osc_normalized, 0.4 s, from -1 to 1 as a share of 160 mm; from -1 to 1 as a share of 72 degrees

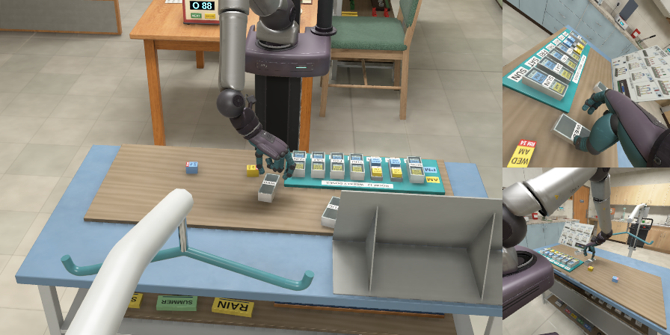R 561 36 78, -1 1 -100, 14 99 1, 52, tips 15 13 124, 24 80 125, 6 80 126, -10 40 66, -21 39 60. Base. Camera 1992 136 1037, -83 -9 -55, -11 99 0

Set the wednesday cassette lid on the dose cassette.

[0.015, -0.031, -0.064, 0.000, 0.000, 0.000, -0.08, 0.000, 0.000, 0.000, 0.000, 0.000, 0.000, 0.000, 0.000, 0.000, 0.000, 0.000, 0.000, 0.000, 0.000, 0.000, 0.000, 0.000, 0.000]
